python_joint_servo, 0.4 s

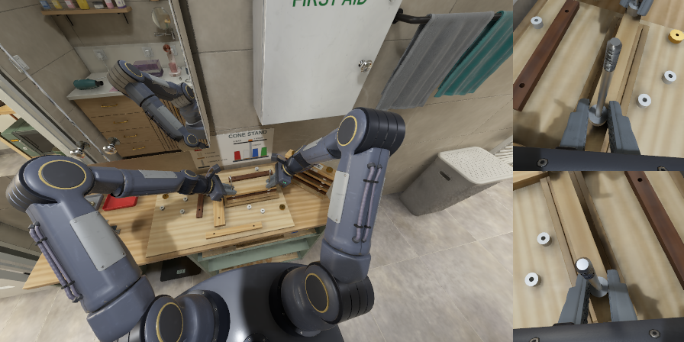R joints 0 39 -16 101 40 42 61, 500 -167 98, 15 56 -82, 97 -26 0, 18. L joints 10 48 20 105 28 18 79, 497 3 98, 19 -68 -71, -96 -27 0, 19. Torso joints 513. Base. Camera 50 -16 743, 63 -13 -76, -20 -98 0
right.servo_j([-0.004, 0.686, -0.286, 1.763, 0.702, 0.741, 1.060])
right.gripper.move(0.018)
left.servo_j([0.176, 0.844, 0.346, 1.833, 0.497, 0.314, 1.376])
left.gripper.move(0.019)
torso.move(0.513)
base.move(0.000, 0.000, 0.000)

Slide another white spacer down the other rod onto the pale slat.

right.servo_j([-0.004, 0.687, -0.287, 1.762, 0.702, 0.740, 1.061])
right.gripper.move(0.033)
left.servo_j([0.175, 0.845, 0.344, 1.832, 0.496, 0.314, 1.376])
left.gripper.move(0.032)
